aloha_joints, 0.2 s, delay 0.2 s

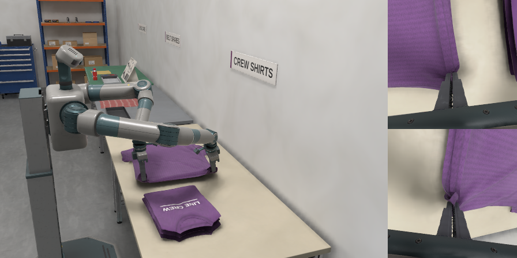R joints 85 35 -104 70 -80 49 -143, 793 -217 857, 26 32 -91, 5 94 35, 4. L joints 97 -16 -115 102 -93 65 115, 392 -191 858, 7 1 -100, -6 -100 -1, 3. Torso joints 721. Base. Camera -24 -1908 1750, 36 87 -33, 93 -38 1
[1.697, -0.280, -2.003, 1.784, -1.618, 1.128, 2.006, 0.02, 1.478, 0.607, -1.808, 1.218, -1.399, 0.858, -2.499, 0.03, 0.721, 0.000, 0.000, 0.000]

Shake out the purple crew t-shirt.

[1.681, -0.281, -1.994, 1.774, -1.623, 1.139, 2.001, 0.04, 1.476, 0.612, -1.810, 1.220, -1.404, 0.854, -2.500, 0.04, 0.720, 0.000, 0.000, 0.000]
